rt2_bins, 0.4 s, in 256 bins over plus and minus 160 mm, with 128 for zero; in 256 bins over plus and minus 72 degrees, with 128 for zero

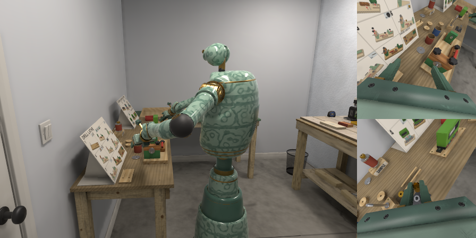R 626 -410 120, 77 -14 -63, -30 -94 -16, 17. L 430 279 162, 61 -51 -60, -63 -78 2, 80. Base. Camera -234 1346 619, 36 -90 -24, -93 -37 -1

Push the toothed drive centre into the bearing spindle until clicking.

0 121 150 141 135 132 128 255 125 112 121 128 127 119 49 128 128 128
